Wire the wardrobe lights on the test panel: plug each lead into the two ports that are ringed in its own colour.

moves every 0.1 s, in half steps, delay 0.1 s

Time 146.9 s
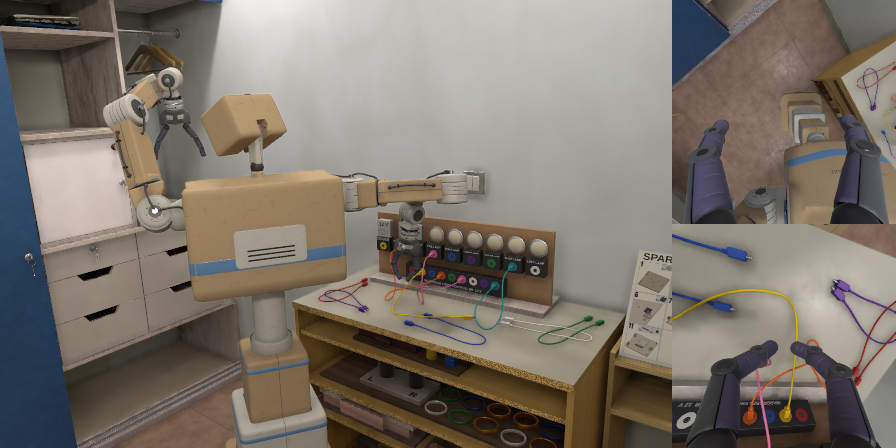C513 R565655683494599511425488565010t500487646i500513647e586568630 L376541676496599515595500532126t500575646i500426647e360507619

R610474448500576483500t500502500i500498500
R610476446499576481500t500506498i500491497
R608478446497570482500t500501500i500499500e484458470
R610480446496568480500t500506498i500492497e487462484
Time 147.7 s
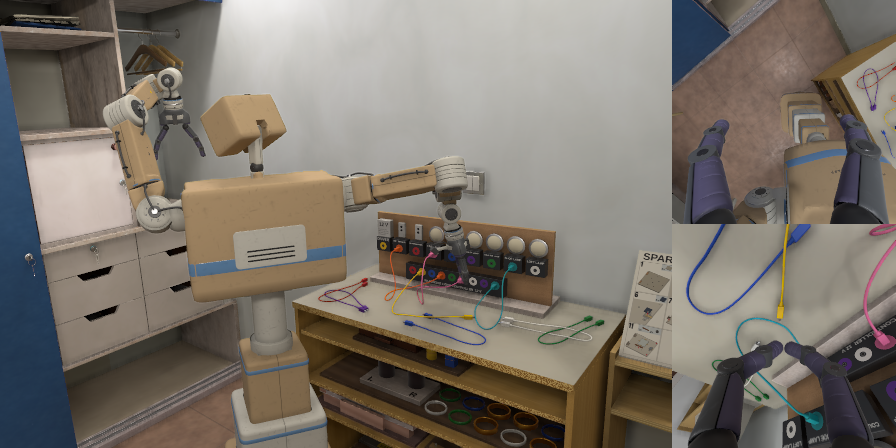C513 R607658664523597499504500600003t500490646i500509646e583561620 L376541676496599515595500531126t500575646i500426647e360508620

R508588493499504498500
R497562499
R496538500e505524513
R495522498e502518506
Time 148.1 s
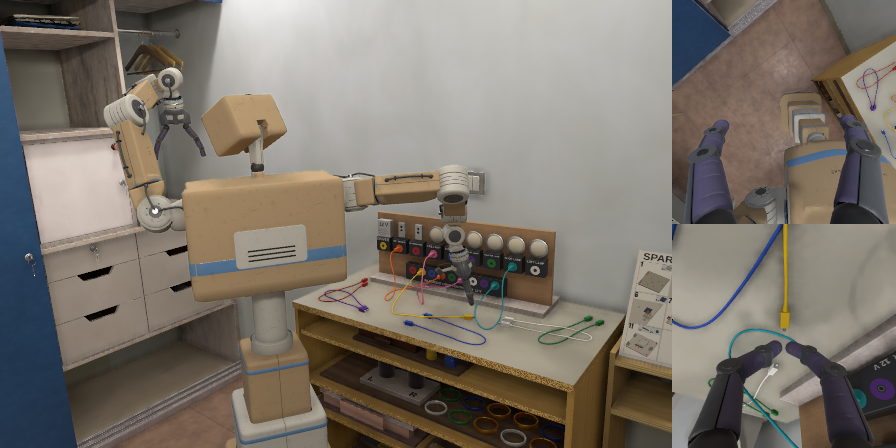C513 R608673663524597498506501600003t500490646i500509647e585568625 L376541676496599515595500531126t500575646i500426647e360508619

R497510499502500499500e501510504
R499504498e501504504
Re501502504
R497498499
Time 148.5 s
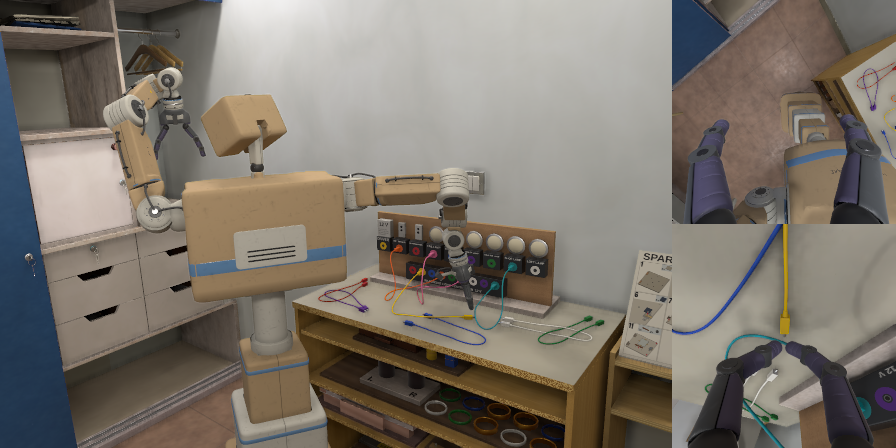C513 R608675663524597498506500600003t500490646i500509647e585569625 L376541676496599515595500532126t500575646i500426647e360507619

hold
hold
R490510497
R486524497
R487522499
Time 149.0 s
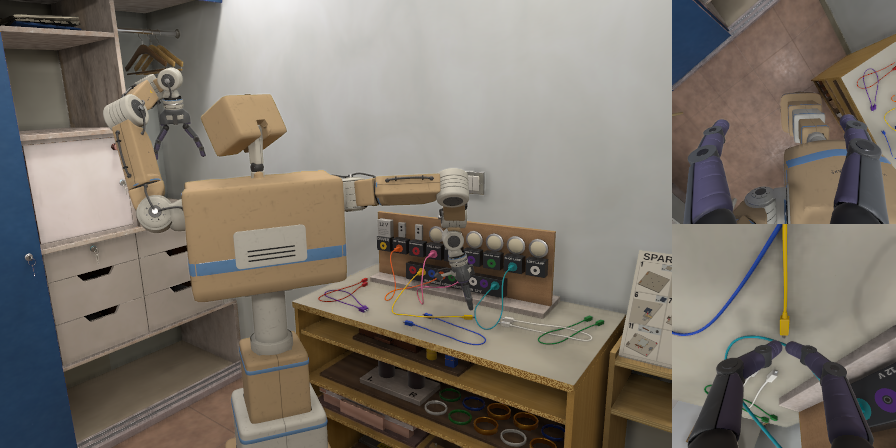C513 R607677663524597499506500600003t500490646i500509647e586570626 L376541676496599515595500531126t500575646i500426647e360508619

R491514499500498500500t500494500i500506500
R493506498t500491500i500509500
hold
hold
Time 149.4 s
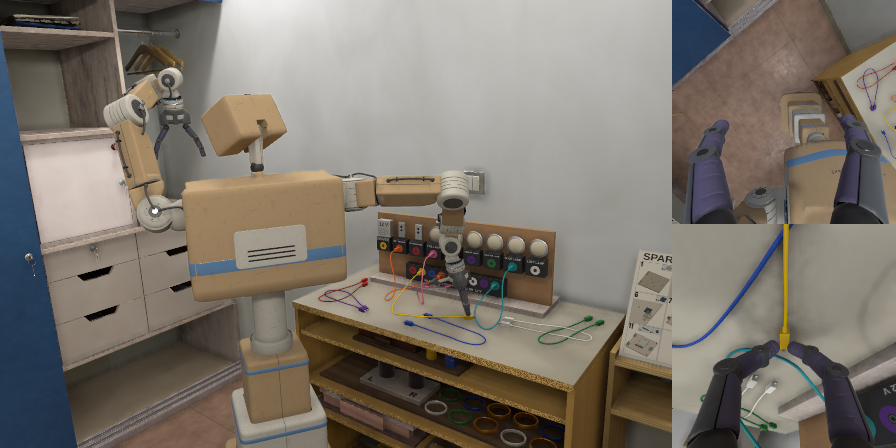C513 R605680664524597498505500600015t500483646i500515647e586572627 L376541676496599515595500531126t500575646i500426647e360508619

hold
hold
R499498498
R499508498
R499518498
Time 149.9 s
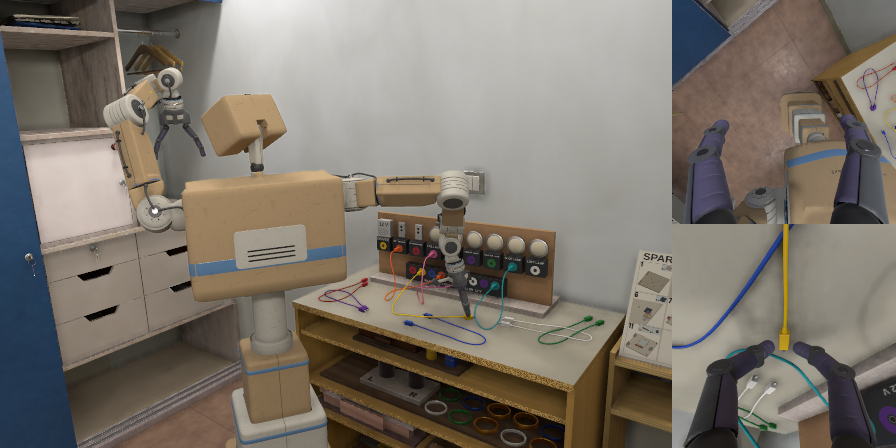C513 R605680664524597499505500600021t500481646i500518647e586572628 L376541676496599515595500531126t500575646i500426647e360508619

R499518498
R499512498
hold
hold
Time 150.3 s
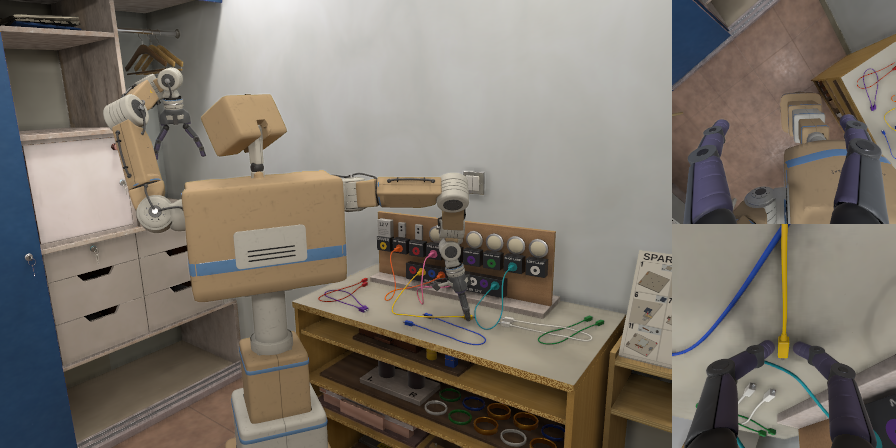C513 R606684664524597498505500600021t500481646i500518646e586573629 L376541676496599515595500531126t500575646i500426647e360508619

Rt500505500i500495500
hold
hold
Rt500505500i500495500
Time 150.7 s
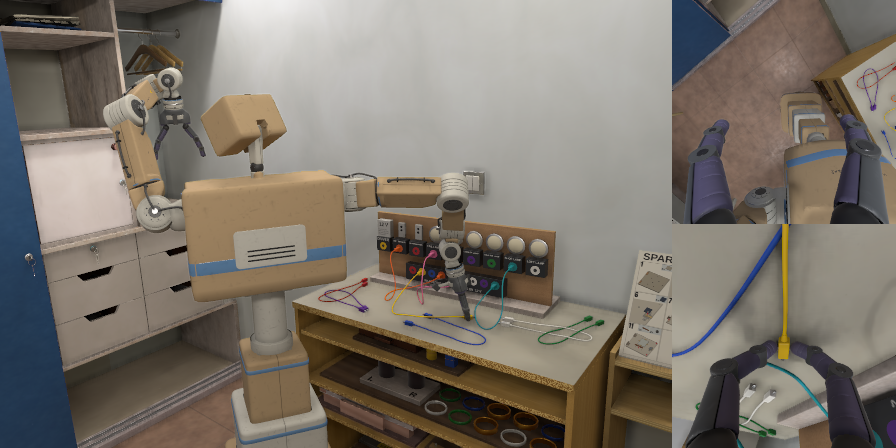C513 R606684664524597498505500600013t500485646i500514646e586573629 L376541676496599515595500531126t500575646i500426647e360508619

Ri500495500
Rt500501500i500499500
Rt500509495i500485493
Rt500519490i500471484
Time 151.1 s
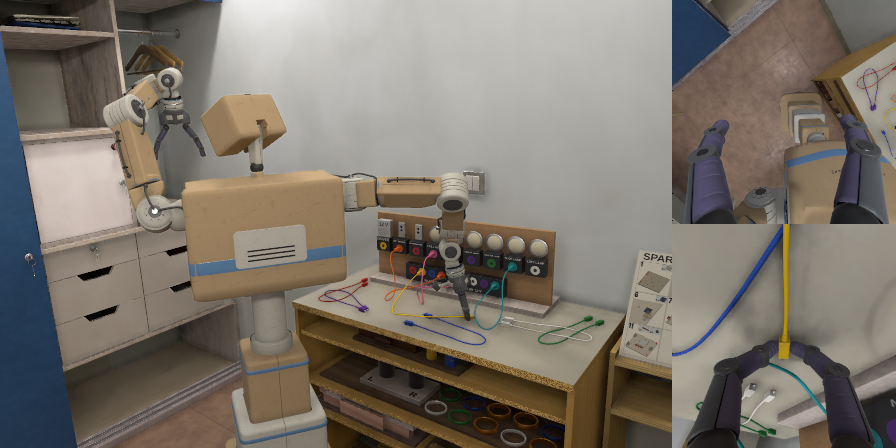C513 R606684664524597498505500600009t500487646i500513647e586573629 L376541676496599515595500531126t500575646i500426647e360508619

Rt500526485i500463475
Rt500520490i500470483
Rt500513494i500479490
Rt500510496i500484493
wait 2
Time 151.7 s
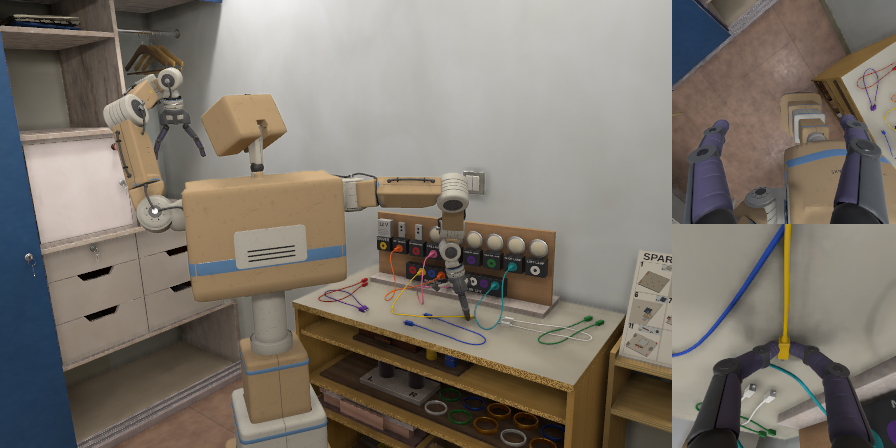C513 R606684664524597498505500600008t500488645i500512646e586574629 L376541676496599515595500531126t500575646i500426647e360508619

R499472498e497492486
R499448496e494478474
R498442494t500513494i500481491e496476478
R497446497t500515493i500478489
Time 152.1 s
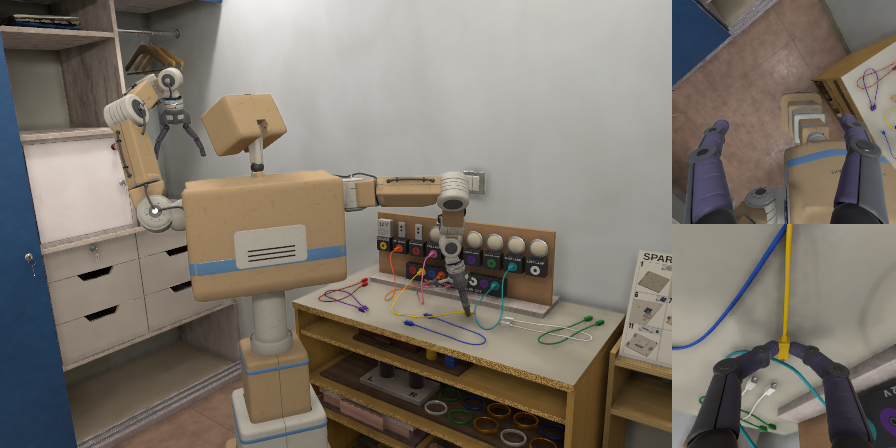C513 R606678663524597499505500600008t500487645i500512646e585570625 L376541676496599515595500531126t500575646i500426647e360508619

R497460499t500518491i500474486
R499476498t500520489i500471483
R499486498t500519490i500472484
Rt500512495i500480491
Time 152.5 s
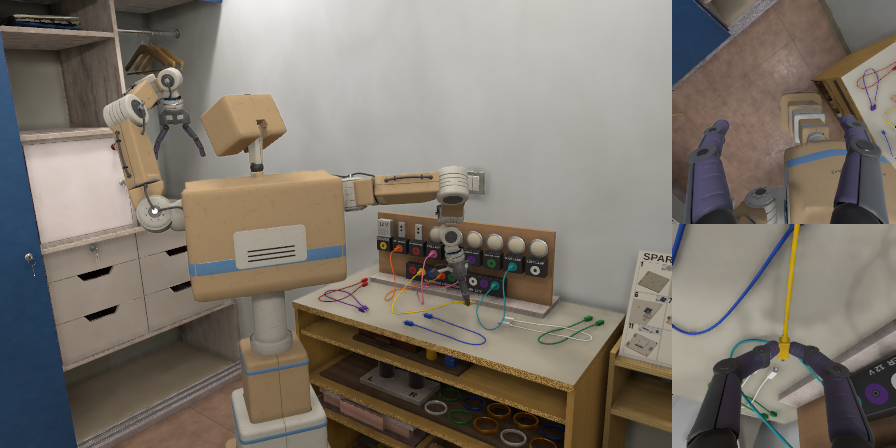C513 R605671664524597498505500600007t500488645i500512646e585567623 L376541676496599515595500532126t500575646i500426647e360508620

R499496498t500510496i500483493
Ri500483492
R499492498
R499466498
